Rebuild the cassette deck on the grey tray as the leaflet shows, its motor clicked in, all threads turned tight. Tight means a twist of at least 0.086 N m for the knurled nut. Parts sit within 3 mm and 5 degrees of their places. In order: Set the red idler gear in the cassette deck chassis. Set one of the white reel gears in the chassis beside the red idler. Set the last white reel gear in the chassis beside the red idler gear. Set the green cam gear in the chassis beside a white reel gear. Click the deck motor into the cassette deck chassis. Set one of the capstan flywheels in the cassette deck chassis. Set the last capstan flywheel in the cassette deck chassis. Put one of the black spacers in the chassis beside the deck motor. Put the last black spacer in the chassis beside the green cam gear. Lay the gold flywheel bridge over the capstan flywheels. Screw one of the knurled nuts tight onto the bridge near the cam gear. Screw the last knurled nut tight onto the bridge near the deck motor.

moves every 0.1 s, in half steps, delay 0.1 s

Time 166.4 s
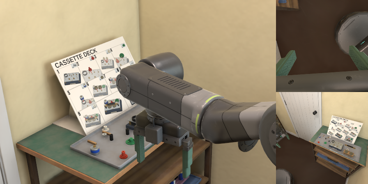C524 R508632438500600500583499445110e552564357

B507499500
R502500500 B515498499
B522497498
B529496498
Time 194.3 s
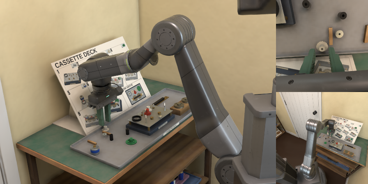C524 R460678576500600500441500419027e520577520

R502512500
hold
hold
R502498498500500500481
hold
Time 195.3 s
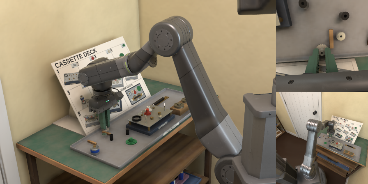C524 R460680576500600500440500420012e520578521

R502470500
R504446500500498500500
R508428500500494500500
R516428503500484500500
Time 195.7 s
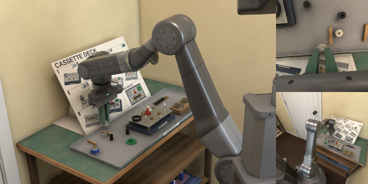C524 R461670577500600500442500419012e523575519

R526442505500474500500
R534462508500466500500
R536478510500464500500
R534488510500464500500
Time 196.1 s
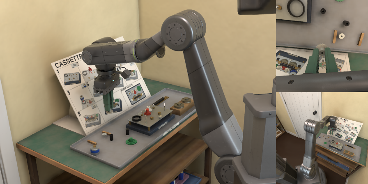C524 R467661579500600500462500407012e529572517

R534494508500464500500
R534496508500464500500
R530494508500464500500
R530496508502464500500
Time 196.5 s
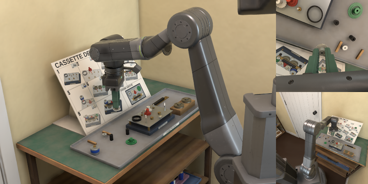C524 R473660580500600500489500401012e533571517

R530498508502464500500
R530496508500464500500
R530496508500464498500
R530498508500464500500
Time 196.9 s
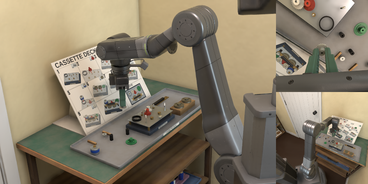C524 R479660582500600500517500401012e537569516

R528498507500464500500
R528498507500464500500
R528498505500464500500
R528498505500464500500
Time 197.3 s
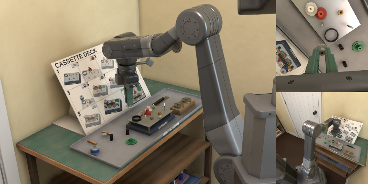C524 R485660584500600500543500410012e539568516

R528498507500464500500
R528500507500464500500
R528500507500466500500
R528502505500466500500
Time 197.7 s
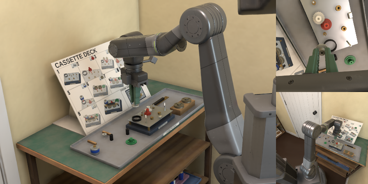C524 R491660586500600500565500424012e542568516

R528506505502466500500
R522514505502472500500
R514520503500482500500
R508520502500490500500
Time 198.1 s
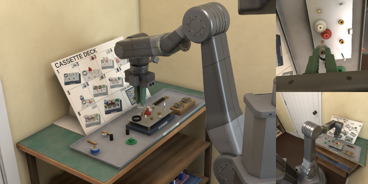C524 R495663587500600500579500439012e543568516

hold
hold
R502498498
hold
R502502498
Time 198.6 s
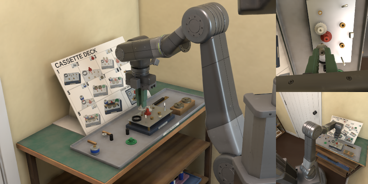C524 R496664587500600501580501441012e543568516

R502510498
R502514498
R500510498
R500508498
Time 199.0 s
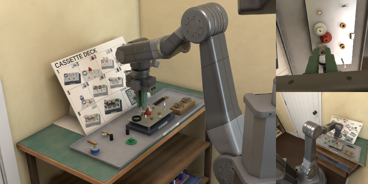C524 R496666587500600501580501441012e542568517

R502508500
R502512500
R502516500
R502514498
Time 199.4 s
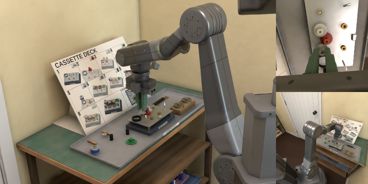C524 R495669587500600500580501441012e541568518

hold
hold
R502500498500500500510
R502500498498500500507
hold
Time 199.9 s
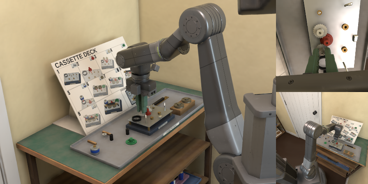C524 R496670587500600501580501441012e541569518

R502500498500500500500
R502496500
R500484500
R500472496500500500509
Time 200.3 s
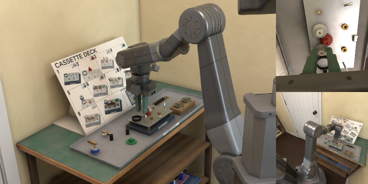C524 R496670587500600500580500441019e541568518

R497460482
R492456464
R483470439
R478494419
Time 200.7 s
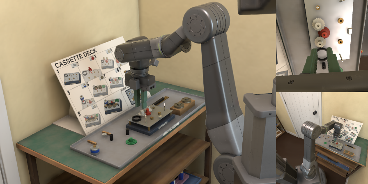C524 R494662581500600500580500441024e545566512

R477514411
R477524413
R480532421
R484534431
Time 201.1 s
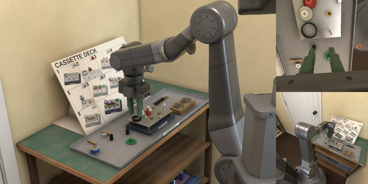C524 R488665563500600500580500441028e547565504

R487528449498500500500
R492518468
R497510484
hold
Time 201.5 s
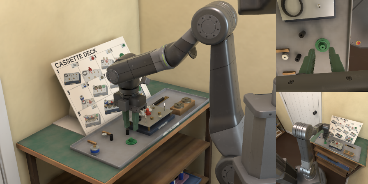C524 R486671553500600500580500441028e547565503

hold
hold
hold
R500512500
R500526498500502500500
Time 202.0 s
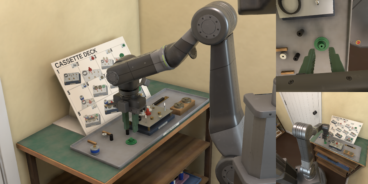C524 R486672553500600500580500441028e546565503

R500536498
R500540498
R500534498
R502522500
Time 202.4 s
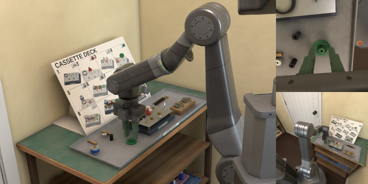C524 R485680553500600500580499440028e542566505

R502510500
R502504500
hold
R502498500500500500481
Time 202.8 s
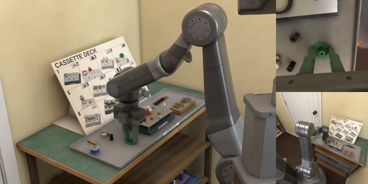C524 R485682553500600500580499440028e541566506

hold
hold
hold
hold
hold
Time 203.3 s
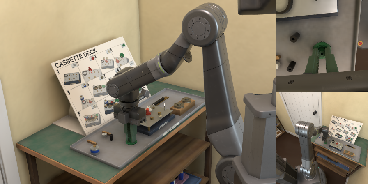C524 R485682553500600500580499440012e541566506

R502496500
R502480500
R502460500
R502438500
R506424508
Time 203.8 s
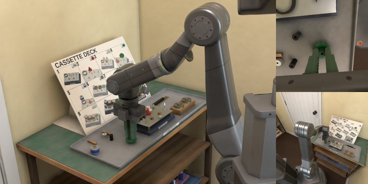C524 R485676553500600500580499440012e545565503

R516428533
R527442557
R536466578
R541484590
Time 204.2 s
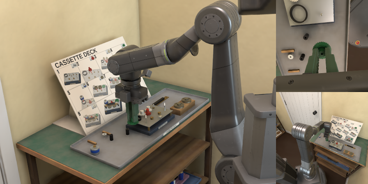C524 R489662561500600499580500440012e549564504

R543496594
R543500594502500500500
R543500594
R543500594
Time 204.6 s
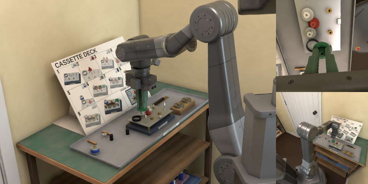C524 R498661582500600499580500440012e546566513

R541504588
R536508578
R523516551
R513524525
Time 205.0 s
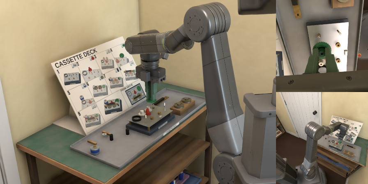C524 R507662600500600499580500440012e544569524

R506518506
hold
hold
hold
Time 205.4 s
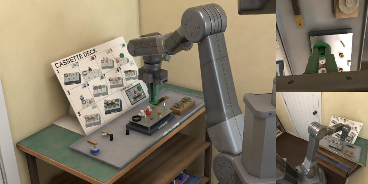C524 R507665602500600500580500440012e543570525

R500506498
R498512496
R500512496
R502508498
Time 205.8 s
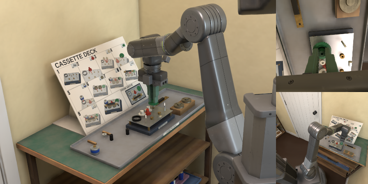C524 R507667602500600500580500440012e543570525

R502508498
R500510498
R500514498
R502516498
